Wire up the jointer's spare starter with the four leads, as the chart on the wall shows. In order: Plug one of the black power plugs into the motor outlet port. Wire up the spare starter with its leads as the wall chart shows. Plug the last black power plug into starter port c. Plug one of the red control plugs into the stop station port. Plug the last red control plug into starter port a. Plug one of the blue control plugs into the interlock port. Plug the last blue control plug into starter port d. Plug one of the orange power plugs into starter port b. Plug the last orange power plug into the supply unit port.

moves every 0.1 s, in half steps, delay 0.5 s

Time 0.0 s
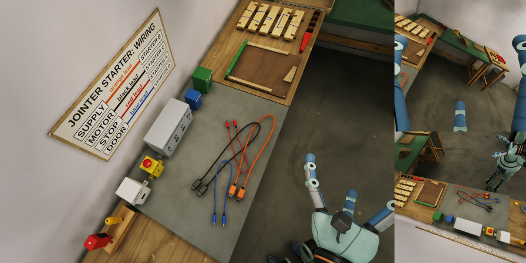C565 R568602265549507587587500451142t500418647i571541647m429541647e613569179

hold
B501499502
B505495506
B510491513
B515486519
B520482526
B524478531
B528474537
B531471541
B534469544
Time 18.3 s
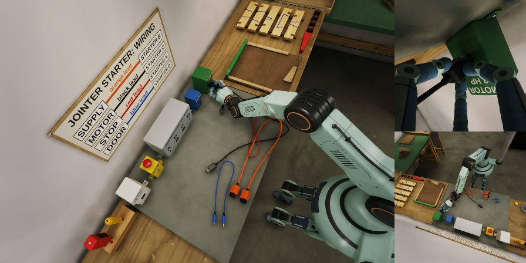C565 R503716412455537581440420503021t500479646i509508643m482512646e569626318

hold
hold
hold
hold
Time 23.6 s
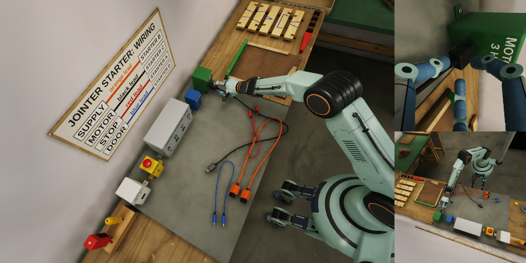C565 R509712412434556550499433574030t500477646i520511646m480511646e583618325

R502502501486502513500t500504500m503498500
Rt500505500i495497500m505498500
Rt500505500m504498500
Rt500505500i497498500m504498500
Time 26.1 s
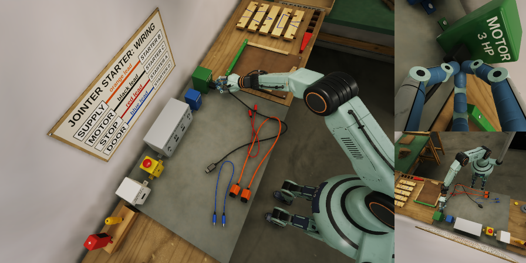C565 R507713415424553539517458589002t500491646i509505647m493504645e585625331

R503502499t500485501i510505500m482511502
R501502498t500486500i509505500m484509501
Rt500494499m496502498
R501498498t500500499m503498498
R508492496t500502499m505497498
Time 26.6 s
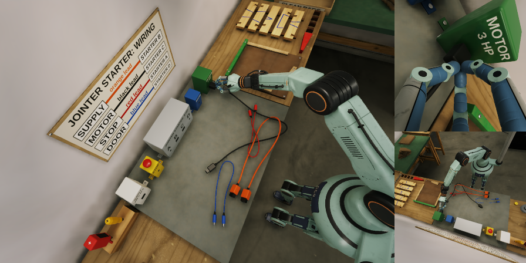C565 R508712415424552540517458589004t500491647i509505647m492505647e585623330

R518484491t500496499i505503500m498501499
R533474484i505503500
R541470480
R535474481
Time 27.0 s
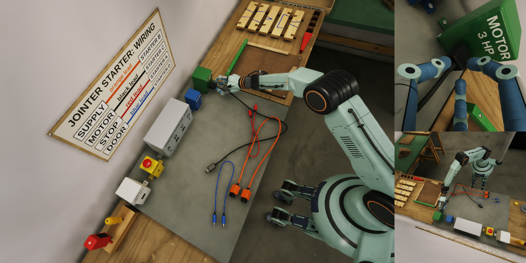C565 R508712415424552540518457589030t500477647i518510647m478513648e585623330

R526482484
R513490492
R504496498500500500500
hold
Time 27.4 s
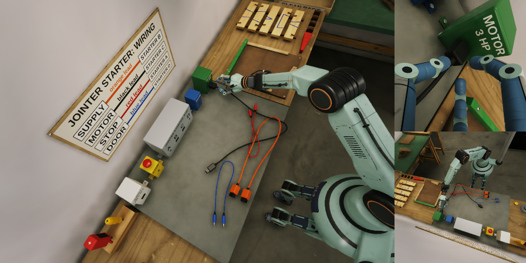C565 R513708412424552540518457589035t500474646i522512647m478513646e589616328

hold
R506500495500504500500t500504500i495497500m504497500
R512500486498512499500
R519496476497520498500t500504500
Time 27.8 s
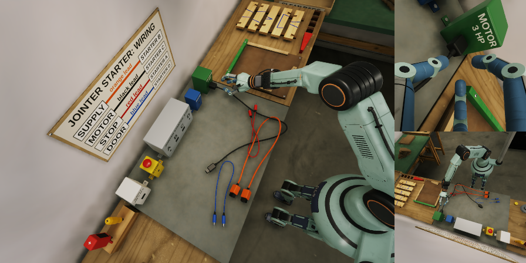C565 R518705409424551540518457589038t500473646i523513647m477514646e591612326

R527496465492528497500t500503499i495497498m504498499
R531496458492532497500t500514494i482490490m517490491
R531498458492534497500t500505498i493496497m507496497
R533498460491534496500t500512495i484491491m516491491
R534496458492534494500t500493504i510506505m492505505
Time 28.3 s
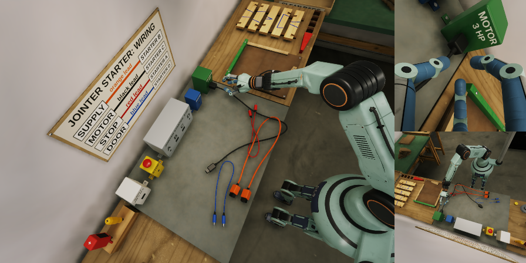C565 R520705408427552544523458588030t500477646i519511647m480512646e590608323

R534496458493534495500
R534496458492536497500
R533496460492536497500
R533496460491536496500
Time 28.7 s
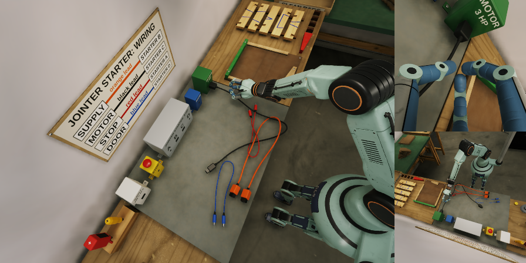C565 R527704400440556557543462582007t500486643i508505642m490505642e589599315

R533498460491536496500
R533500460493536495500
R535506461493536495500
R533512462491536496500
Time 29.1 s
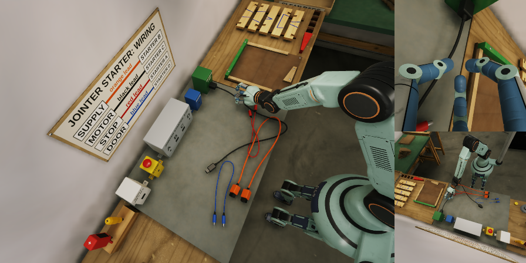C565 R535703391458561567561465571023t500480646i517510646m483510646e588592306

R529518464491536496500
R529524464491536496500
R528526466493534495500
R526526469493532495500
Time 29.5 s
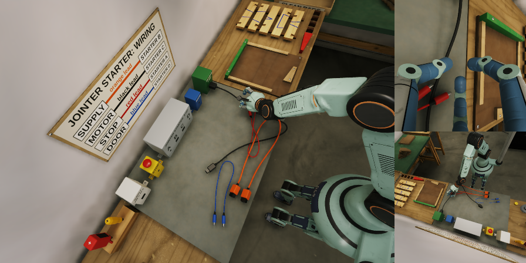C565 R543703382478566572577466555025t500479647i517510646m483510646e587589299

R520520478495526497500
R512512486496516499500
R507506493498508499500
hold
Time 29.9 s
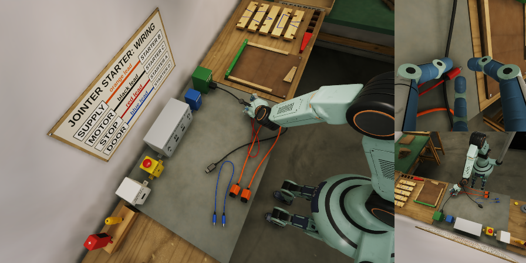C565 R550707374498571570587467536025t500479647i517510646m483510646e584589296

hold
hold
R499502504497504501500t500499500i501501500m499501500
R500506510496510502500
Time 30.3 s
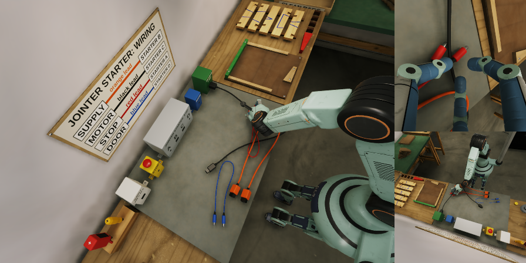C565 R554711370510573567591466522025t500479647i517510646m483510646e581591296

R502510518495518504500
R505512525493524507500m499500500
R507514529493528507500
R506516531491528506500
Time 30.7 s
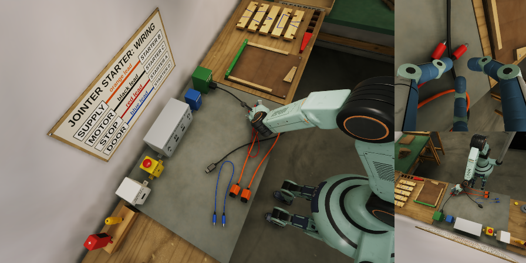C565 R555711370512573567592466521025t500479647i518510646m482510646e581591296

R505516525494522505500
R505518521495516504500
R505524518
R503528517
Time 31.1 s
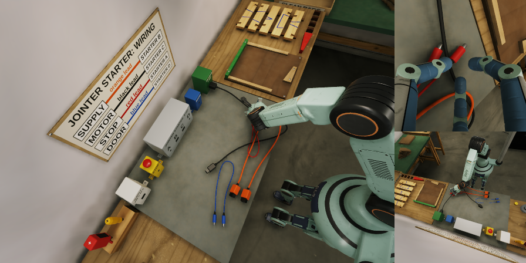C565 R556714375520577560595470507027t500478647i518511646m481511647e580595301

R500526510
R501520503
hold
hold
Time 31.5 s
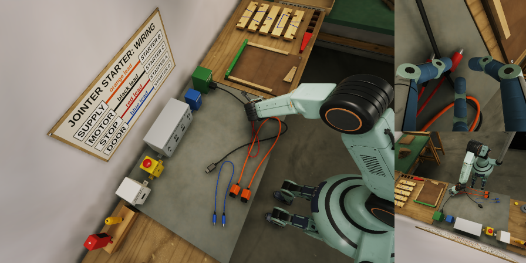C565 R557718379525580554596473496027t500478647i518511646m481511647e578600305

R500500500
Rt500505500i497498500m504498500
R500502500
Rt500505500i497498500m504498500
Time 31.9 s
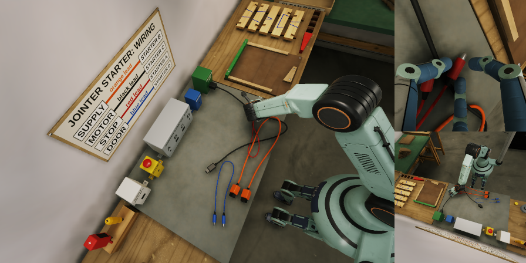C565 R557723381525580554596473496027t500478647i518511646m481511647e577603307

Rt500504500i496498500m504498500
Rt500502499i499499499m502498499
Rt500506498i495497498m507495497
Ri495497498
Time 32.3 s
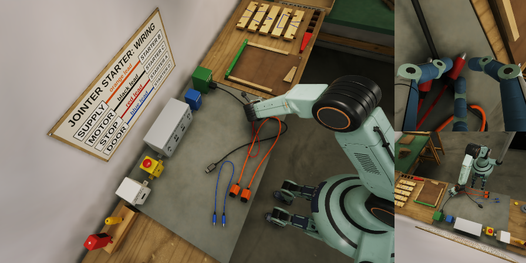C565 R557723381525580555596473496022t500482647i517510646m484510647e577603307

hold
R500502500t500505498
Rm506495497
hold
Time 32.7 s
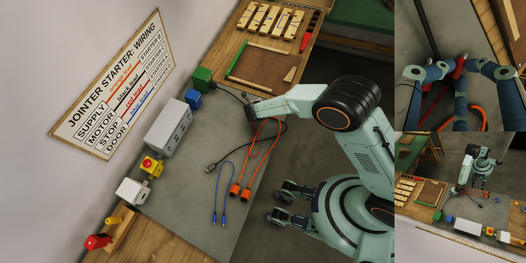C565 R557723381525580555596473496017t500484647i513508645m485509647e577603307

hold
R500498500
R499494502
R501488503
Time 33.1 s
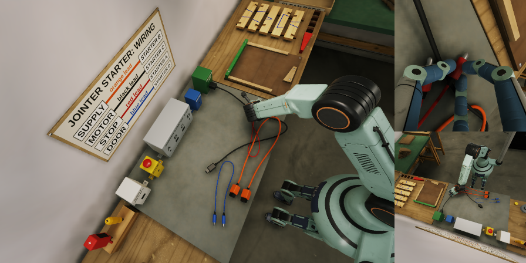C565 R557723381525580555596473496013t500485647i510506644m486510647e577603308

R502484504
R502480504
R501478506
R502478508
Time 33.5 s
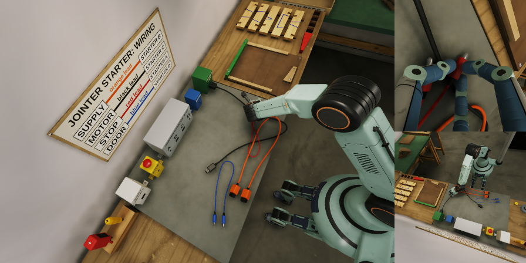C565 R557723381525580555596473496013t500485647i510506644m487510647e577602307

R500486507
R501496503
hold
hold
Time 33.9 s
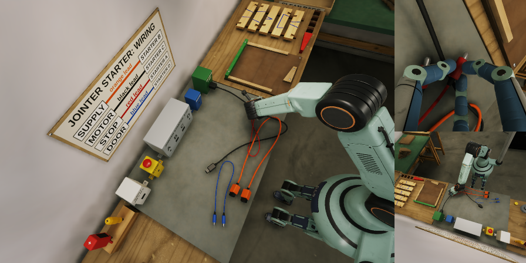C565 R557718382525580555596473496013t500485647i510506644m487510647e579600306

R500500514t500506498i499499500m506494497
R501500530t500506497i498499499m507494496
R503500546500498500500
R502498553
R503500556502498501500
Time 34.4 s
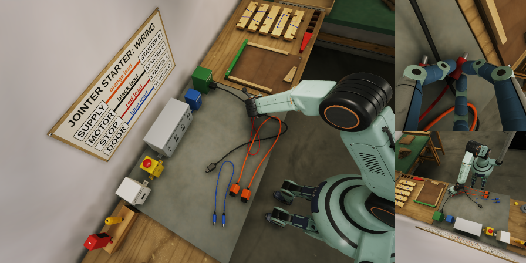C565 R557717382525580555596473496013t500485647i510506644m487510647e579599306

R503500556502498501500
R501498554500496500500
R503498556
R502500557500496500500
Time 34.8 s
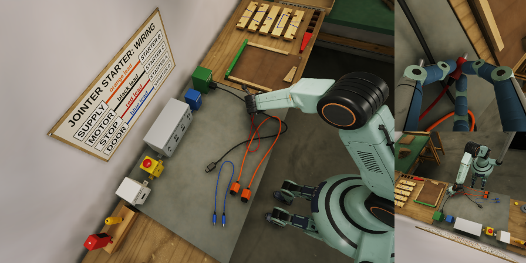C565 R558717389524580555596473497012t500485647i509505644m487510646e580602310

R502500557
R503498556502498501500
R503498556502498501500
R501500554502496501500
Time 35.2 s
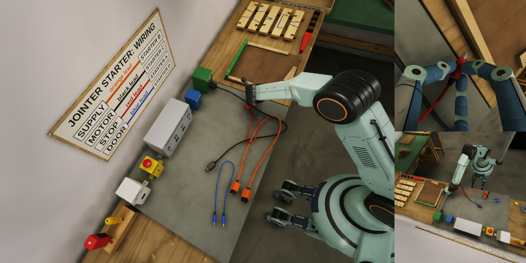C565 R558716402523580555596473499012t500485647i509505644m487510646e581607316

R501500554500496500500
R501498547
R501500537502498501500
R501500520
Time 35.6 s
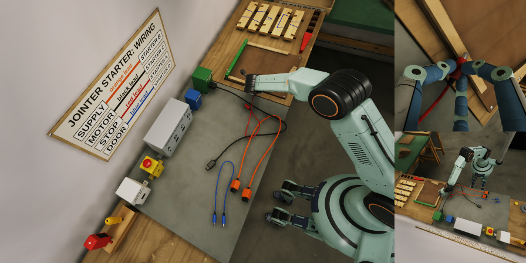C565 R558716414522580555596473500012t500485647i509505644m487510646e582613322

hold
R500498500
hold
Rm506493497
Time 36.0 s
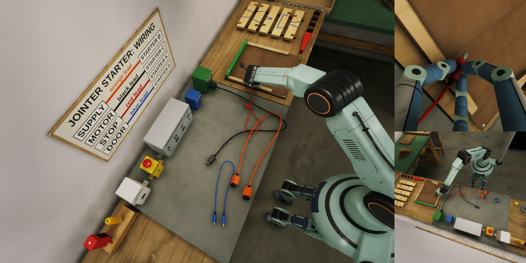C565 R559716425521580556596473502012t500485647i509505644m487510646e583620327

hold
hold
hold
hold
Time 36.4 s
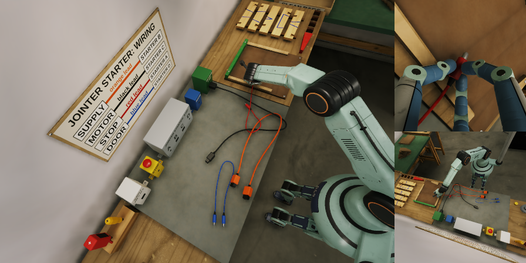C565 R559716426521580556596474502012t500485647i509505644m487510646e583620327

hold
hold
hold
hold
